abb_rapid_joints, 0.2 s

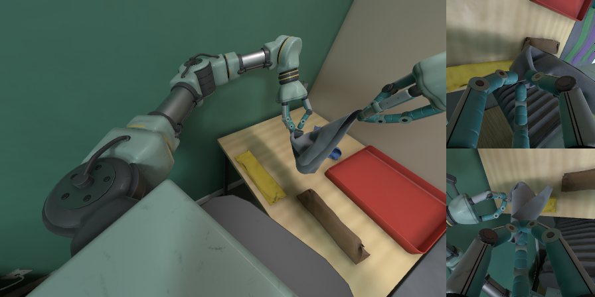R joints 131 28 -111 98 -72 70 15, 499 -29 384, 17 41 -90, -86 -39 -34, 0, tips 0 -6 148, 7 2 148, -8 6 150. L joints 89 32 -80 71 -95 106 -63, 556 109 231, -20 -52 -83, 38 -82 43, 13, tips 0 16 146, 12 -7 145, -12 -7 146. Torso joints 361. Base. Camera 86 49 590, 49 41 -77, 64 -77 0
T_ROB_R: MoveAbsJ [131.3,27.6,-111.0,98.2,-71.7,70.2,15.0], vmax, fine, tool0;
T_ROB_R: g_MoveTo 0.0;
T_ROB_R: Set_thumb [0.0,-6.4,148.2];
T_ROB_R: Set_index [6.5,1.7,148.5];
T_ROB_R: Set_middle [-7.7,5.6,149.6];
T_ROB_L: MoveAbsJ [89.4,31.6,-79.6,71.2,-95.3,106.2,-63.2], vmax, fine, tool0;
T_ROB_L: g_MoveTo 13.0;
T_ROB_L: Set_thumb [0.0,16.1,146.5];
T_ROB_L: Set_index [11.5,-6.8,145.3];
T_ROB_L: Set_middle [-12.2,-6.9,146.0];
Set_torso [360.9];
Set_base [0.0,0.0,0.0];

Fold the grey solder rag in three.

T_ROB_R: g_MoveTo 6.4;
T_ROB_R: Set_thumb [0.0,7.3,140.6];
T_ROB_R: Set_index [-11.5,-6.2,137.0];
T_ROB_R: Set_middle [11.6,-6.6,137.5];
T_ROB_L: g_MoveTo 51.9;
T_ROB_L: Set_thumb [0.0,33.4,146.4];
T_ROB_L: Set_index [30.4,-17.2,145.9];
T_ROB_L: Set_middle [-30.0,-17.0,146.2];
